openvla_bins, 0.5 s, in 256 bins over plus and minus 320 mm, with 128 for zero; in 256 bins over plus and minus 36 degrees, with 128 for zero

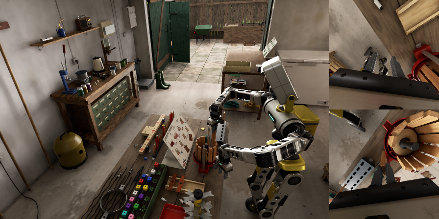R 380 164 1590, 7 86 51, -80 35 -48, 11. L 369 415 1316, 8 86 51, -43 -43 80, 38. Base. Camera 1966, -7 -86 -51

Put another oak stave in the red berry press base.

123 137 121 128 115 120 0 128 128 128 128 128 128 89 128 128 128
